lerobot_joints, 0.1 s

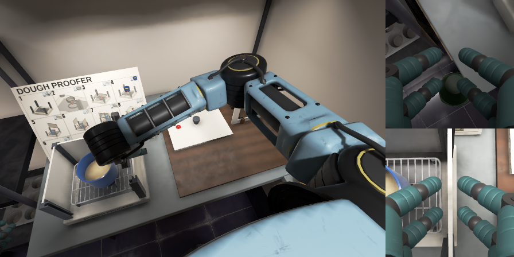R joints 82 20 -98 108 -129 90 16, 472 -28 175, 48 -12 -87, -26 -97 0, 15, tips 18 -16 131, 19 16 130, -19 16 131, -19 -16 131. L joints 5 79 -28 103 -90 45 -126, 461 364 90, 36 -33 -87, -71 -70 -3, 16, tips 19 16 131, 19 -16 131, -19 -16 131, -19 16 131. Torso joints 864. Base. Head -32 52. Camera 118 -37 657, 53 -33 -78, -52 -85 0
{"right_j1.pos": 82.5, "right_j2.pos": 19.9, "right_j3.pos": -98.0, "right_j4.pos": 108.4, "right_j5.pos": -128.8, "right_j6.pos": 90.1, "right_j7.pos": 16.4, "right_grip.pos": 13, "right_thumb_x.pos": 18.3, "right_thumb_y.pos": -15.6, "right_thumb_z.pos": 130.6, "right_index_x.pos": 18.6, "right_index_y.pos": 15.5, "right_index_z.pos": 130.4, "right_middle_x.pos": -18.6, "right_middle_y.pos": 16.0, "right_middle_z.pos": 131.0, "right_ring_x.pos": -18.6, "right_ring_y.pos": -15.6, "right_ring_z.pos": 130.8, "left_j1.pos": 5.4, "left_j2.pos": 79.2, "left_j3.pos": -28.3, "left_j4.pos": 103.1, "left_j5.pos": -90.4, "left_j6.pos": 44.6, "left_j7.pos": -125.7, "left_grip.pos": 14, "left_thumb_x.pos": 18.6, "left_thumb_y.pos": 16.2, "left_thumb_z.pos": 130.8, "left_index_x.pos": 18.6, "left_index_y.pos": -15.7, "left_index_z.pos": 131.0, "left_middle_x.pos": -18.6, "left_middle_y.pos": -16.0, "left_middle_z.pos": 131.1, "left_ring_x.pos": -18.6, "left_ring_y.pos": 15.9, "left_ring_z.pos": 131.1, "t1.pos": 863.8, "forward.pos": 0.0, "left.pos": 0.0, "turn_left.pos": 0.0, "pan.pos": -31.6, "tilt.pos": 51.6}

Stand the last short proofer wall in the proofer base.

{"right_j1.pos": 81.0, "right_j2.pos": 19.5, "right_j3.pos": -99.4, "right_j4.pos": 107.3, "right_j5.pos": -130.6, "right_j6.pos": 88.7, "right_j7.pos": 17.0, "right_grip.pos": 14, "right_thumb_x.pos": 18.3, "right_thumb_y.pos": -15.5, "right_thumb_z.pos": 130.3, "right_index_x.pos": 18.6, "right_index_y.pos": 15.6, "right_index_z.pos": 130.3, "right_middle_x.pos": -18.6, "right_middle_y.pos": 16.5, "right_middle_z.pos": 131.2, "right_ring_x.pos": -18.6, "right_ring_y.pos": -15.7, "right_ring_z.pos": 130.8, "left_j1.pos": 5.4, "left_j2.pos": 79.2, "left_j3.pos": -28.3, "left_j4.pos": 103.1, "left_j5.pos": -90.4, "left_j6.pos": 44.6, "left_j7.pos": -125.7, "left_grip.pos": 15, "left_thumb_x.pos": 18.6, "left_thumb_y.pos": 16.5, "left_thumb_z.pos": 130.8, "left_index_x.pos": 18.6, "left_index_y.pos": -16.3, "left_index_z.pos": 131.0, "left_middle_x.pos": -18.6, "left_middle_y.pos": -15.8, "left_middle_z.pos": 131.1, "left_ring_x.pos": -18.6, "left_ring_y.pos": 16.7, "left_ring_z.pos": 131.1, "t1.pos": 863.9, "forward.pos": 0.2, "left.pos": -0.2, "turn_left.pos": 0.0, "pan.pos": -31.5, "tilt.pos": 51.6}
